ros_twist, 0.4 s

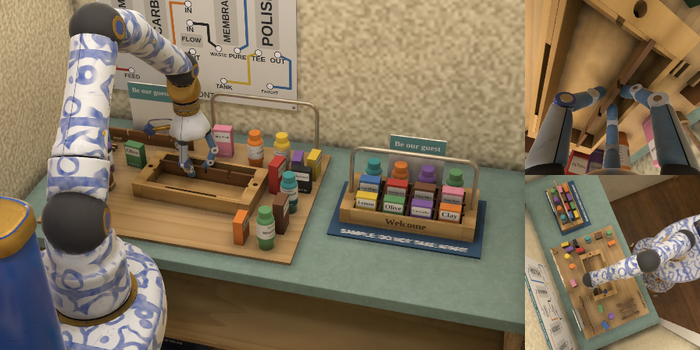R 556 -11 47, -2 -4 -100, 100 -6 -2, 24, tips 0 -20 147, 18 10 146, -18 10 147. Base. Camera -830 -599 1091, 78 24 -58, 27 -96 -3

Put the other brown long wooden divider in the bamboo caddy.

twist: {linear: {x: 0.002, y: 0.005, z: 0.033}, angular: {x: 0.00, y: 0.00, z: 0.00}}
gripper: {position: 0.024}
thumb: {thumb_x: 0.000, thumb_y: -0.003, thumb_z: 0.000}
index: {index_x: 0.000, index_y: 0.000, index_z: 0.000}
middle: {middle_x: 0.000, middle_y: 0.000, middle_z: 0.000}
cmd_vel: {linear: {x: 0.000, y: 0.000}, angular: {z: 0.000}}
